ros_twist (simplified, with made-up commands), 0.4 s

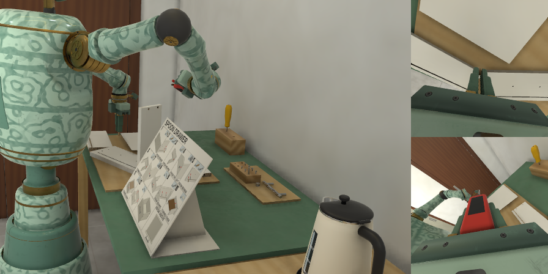R 404 -274 354, 40 89 -21, 72 -45 -53, 42. L 427 131 95, 0 0 -100, -16 -99 0, 6. Base. Camera -721 -1427 644, 71 65 -28, 69 -72 7

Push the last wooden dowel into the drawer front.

right_twist: {linear: {x: 0.000, y: 0.000, z: 0.000}, angular: {x: 0.00, y: 0.00, z: 0.00}}
right_gripper: {position: 0.032}
left_twist: {linear: {x: -0.191, y: -0.065, z: -0.031}, angular: {x: 0.01, y: 0.01, z: -0.49}}
left_gripper: {position: 0.000}
cmd_vel: {linear: {x: 0.000, y: 0.000}, angular: {z: 0.000}}
